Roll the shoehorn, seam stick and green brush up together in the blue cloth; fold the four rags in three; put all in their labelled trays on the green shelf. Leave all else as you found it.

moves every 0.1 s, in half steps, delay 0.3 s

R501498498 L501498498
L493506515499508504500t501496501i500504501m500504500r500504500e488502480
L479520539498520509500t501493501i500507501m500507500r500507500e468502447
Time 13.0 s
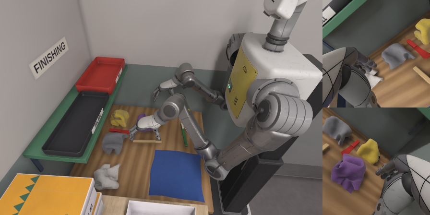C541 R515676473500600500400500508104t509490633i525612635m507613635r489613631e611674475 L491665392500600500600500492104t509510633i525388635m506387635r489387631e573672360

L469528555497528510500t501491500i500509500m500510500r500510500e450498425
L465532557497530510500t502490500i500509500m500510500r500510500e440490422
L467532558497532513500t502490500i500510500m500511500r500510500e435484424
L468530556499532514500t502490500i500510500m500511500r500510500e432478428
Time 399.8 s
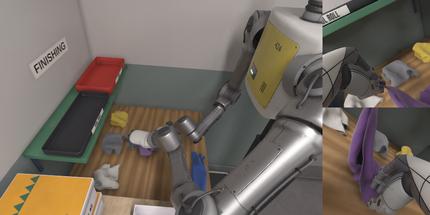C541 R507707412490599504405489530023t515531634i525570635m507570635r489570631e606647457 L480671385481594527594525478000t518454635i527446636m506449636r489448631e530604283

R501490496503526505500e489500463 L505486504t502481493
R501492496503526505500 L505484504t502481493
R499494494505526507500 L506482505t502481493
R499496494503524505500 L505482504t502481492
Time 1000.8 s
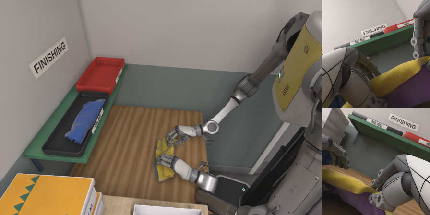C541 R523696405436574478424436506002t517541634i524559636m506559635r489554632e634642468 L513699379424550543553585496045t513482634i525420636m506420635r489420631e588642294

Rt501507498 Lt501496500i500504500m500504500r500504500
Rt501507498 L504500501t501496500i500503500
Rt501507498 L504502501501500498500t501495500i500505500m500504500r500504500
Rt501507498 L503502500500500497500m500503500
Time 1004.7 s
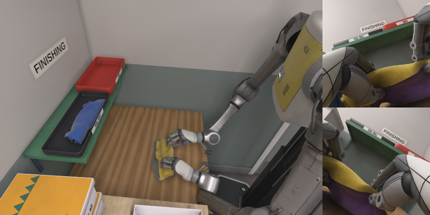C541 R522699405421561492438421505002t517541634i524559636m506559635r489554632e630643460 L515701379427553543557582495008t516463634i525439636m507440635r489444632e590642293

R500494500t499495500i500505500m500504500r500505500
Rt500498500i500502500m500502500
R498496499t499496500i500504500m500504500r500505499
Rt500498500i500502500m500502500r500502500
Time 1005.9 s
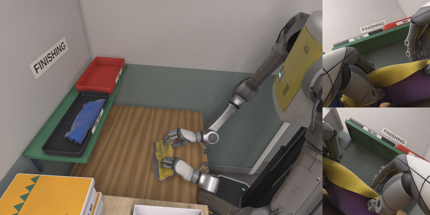C541 R520698405421561492438421505024t515531634i524571636m506571635r489571631e629643460 L515701379427553543557582495008t516463634i525439636m507440635r489444632e590642293

R491510498
R490510497
R488512499
R492508501
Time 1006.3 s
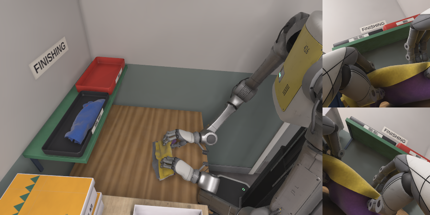C541 R518699405421561492439421505024t515531634i524571636m506571635r489571631e626643459 L515701379427553543557582495008t516463634i525439636m507440635r489444632e590642293

R497502500
hold
hold
hold
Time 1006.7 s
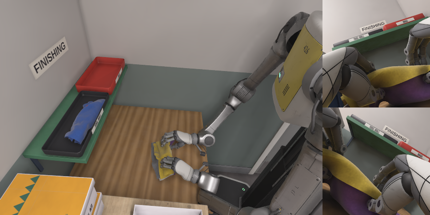C541 R516702405421561492439421505024t515531634i524571636m506571635r489571631e623643457 L515701379427553543557582495008t516463634i525439636m507440635r489444632e590642293

R500500500t500501500i500499500r500498500
R500502500t500505499i500497499m500499500r500494500
R498502499t500502500i500498500r500499500
R497500500t501504500i500496500m500495500r500497500
Ri500496500r500497500
R500500500t500503500i500495500m500495500r500495500
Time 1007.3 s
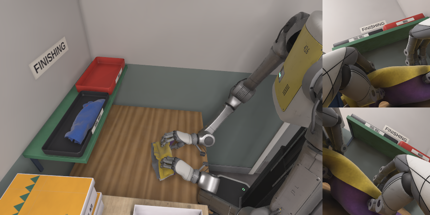C541 R516702405421561492438421505022t516532634i524570635m506571635r489569631e623643456 L515701379427553543557582495008t516463634i525439636m507440635r489444632e590642293

R500502500t500503500i500495500m500495500r500496500
R498502499t500503500i500495500m500495500r500496500
Rt500503500i500495500m500495500r500495500
R499500502t501503500i500495500m500495500r500495500
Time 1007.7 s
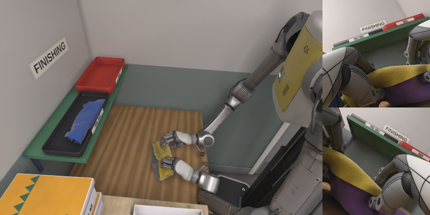C541 R515702405421561492438421505013t516536634i524565635m506566635r489564631e622643456 L515701379427553543557582495008t516463634i525439636m507440635r489444632e590642293

Rt501504500i500494500m500495500r500495500
Rt501505500i500494499m500494499r500495500
Rt501506500i500493499m500494500r500494500
Rt500502499i500494498m500494499
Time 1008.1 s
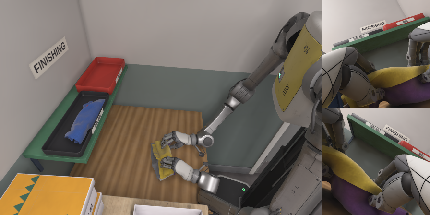C541 R515703405421561492438421505005t517539634i525559636m506560636r489559632e621643456 L515701379427553543557582495008t516463634i525439636m507440635r489444632e590642293

Rt501507498i499495499m500497499
Rt502512497i498494498m500497498
Rt502512497i498494498
hold
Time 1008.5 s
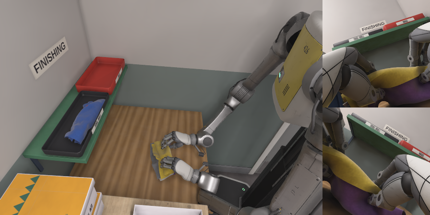C541 R514703405421561492438421505002t516538636i526556636m507556637r489552632e621643456 L515701379427553543557582495008t516463634i525439636m507440635r489444632e590642293

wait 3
R501498498
R500496497t501510497i499495498m499497498r500501500
Rt501505498i499501499m500502498r500506500
R498494499t501506499m500501499
Rt500502499i499505499m500504499r500508500
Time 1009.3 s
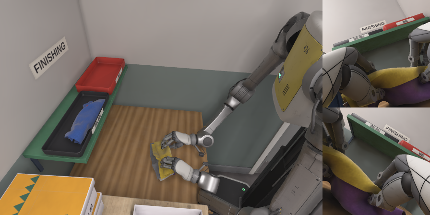C541 R514703404421561492438421505002t516538635i526556636m507556637r489552632e621643456 L515701379427553543557582495008t516463634i525439636m507440635r489444632e590642293

R501494498t500502499i499503499r500504500
R501496498t500498499i500506499m500505499r500506500
R498496499t500499499i500502500m500502500r500502500
R498496499t499496499i500503500m500504500r500504500
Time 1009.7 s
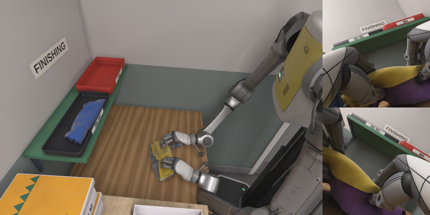C541 R514702404421561492438421505004t517540635i525560635m507560635r489560632e621643455 L515701379427553543557582495007t516463634i525439636m507440635r489444632e590642293

R500494500t499497500
R500494500t499494500i500505500m500505500r500506500
Rt499497501i500503501m500502501r500503500
R500496500t499495500i500505500m500505500r500505500
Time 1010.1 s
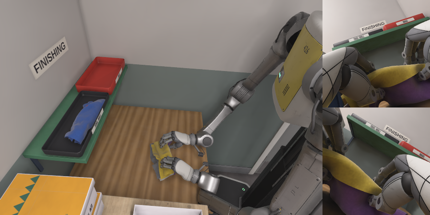C541 R513701404421561492438421505011t516538634i525564635m507564635r489564632e621643455 L515701379427553543557582495007t516463634i525439636m507440635r489444632e590642293

R499494502t500498500i500502500m500502500r500502500
R499494502t499495500i500505500m500505500r500505500
R499494502t500498500i500502500m500501500r500502500
R498494499t499496500i500504500m500504500r500504500
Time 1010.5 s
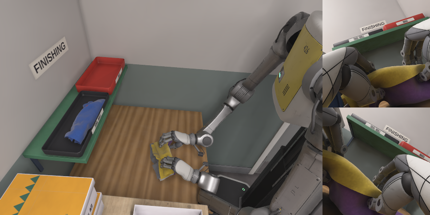C541 R513701404421561492438421505019t516533634i525568635m507568636r489568632e621643455 L515701379427553543557582495007t516463634i525439636m507440635r489444632e590642293

R497492500t500499500i500501500m500501500r500501500
Rt499496500i500504500m500505500r500504500
R499494502t500498500i500502500m500502500r500502500
R497494500t499496500i500505500m500504500r500505500
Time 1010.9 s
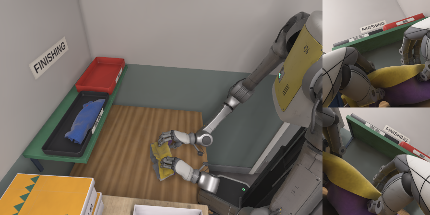C541 R512700404421561492438421505027t515529634i525572635m507572635r489573632e621643456 L515701379427553543557582495007t516463634i525439636m507440635r489444632e590642293

Rt500498500i500501500m500501500r500502500
R497496500t499496500i500504500m500504500r500504500
R497498500t500499500i500501500m500502500r500501500
R494500501t499496500i500504500m500504500r500504500
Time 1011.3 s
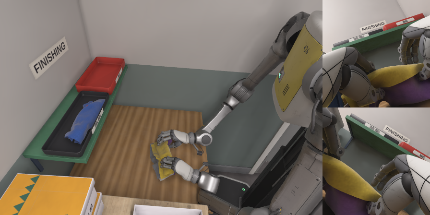C541 R511699404421561492438421505036t514525634i525577635m507577635r489578632e620643456 L515701379427553543557582495007t516463634i525439636m507440635r489444632e590642293

R493504499t500498500i500501500m500501500r500501500
R490508500t499495500i500504500m500504500r500504500
R490512500t500497500i500501500m500501500r500501500
R488512499t499494500i500504500m500504500r500504500
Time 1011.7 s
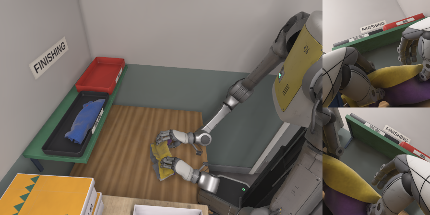C541 R510699404421561492438421505042t514522634i525580635m507580635r489581632e619642456 L515701379427553543557582495007t516463634i525439636m507440635r489444632e590642293

R487510500t498490500i500507500m500506500r500506500
R489506501t498486500i500510500m500510500r500510500
R489504501t497484499i500509500m500509500r500509499
R489506501t498485499i500505500 Lt501492498
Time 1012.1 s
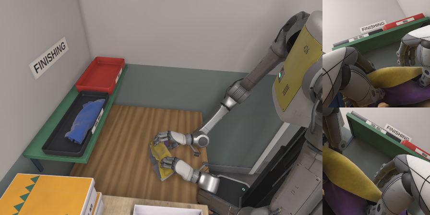C541 R508701404421561492439421505047t513519634i525582635m507583635r489583632e616642454 L515701379427553543557582495007t516463634i525439636m506440635r489444632e590642293

R489506501t498485499r500502500 Lt501492498
R486506502t498485499 Lt501492498
R486508502 Lt501492498
R486508502t498486499 Lt501492498
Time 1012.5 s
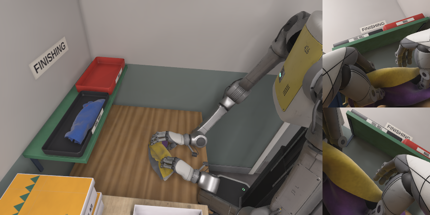C541 R505702404421561492438421505065t512512633i525593635m507594636r489594631e613641452 L515701379427553543557582495008t516463634i525439636m506440635r489444632e590642294

R489508501t498486499 Lt501492498
R492508504 Lt501492498
Rt498486499 Lt501492498
Lt501492498m500502500
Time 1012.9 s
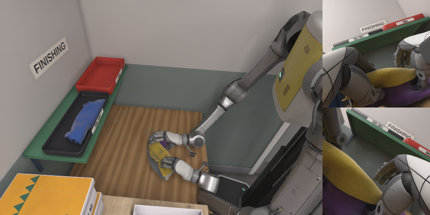C541 R502702403422562492438422505068t512510633i525594635m507594636r489594632e610640451 L515701379427553543557582495008t516464635i525439636m506440635r489444632e589642294

R500506503 Lt501492498
Rt498487499 Lt501492498r500502499
Rt498488499 Lt501491498i499505498
Rt498489499 Lt501491498
Lt501491498
Rt498490499 Lt501491498
hold
Rt499491499
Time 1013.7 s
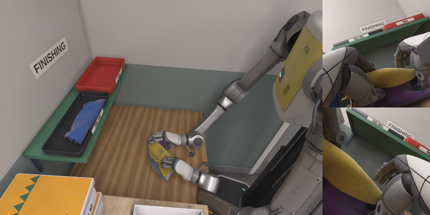C541 R502702403422562492438422505068t512510633i525594635m507594636r489594632e609640451 L515701379427553543557582495007t516464635i525439636m507441635r489445632e589642294

Li499506498
Rt499490499 Lm500502499r500502500
hold
Rt498489499
hold
Rt498489499
Rt498489499
hold
Rt498488499
R503504502
R506504502t498488499
R512504501
R514502501
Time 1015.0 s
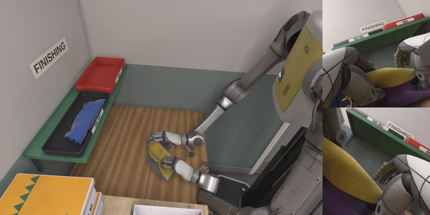C541 R501702403422562492438422505069t512509631i525594635m507594636r489594632e609640450 L515701379427553543557582495007t516464635i525440636m507441635r489445632e590642294

R516500502
R516498502
R517498501
R517496501
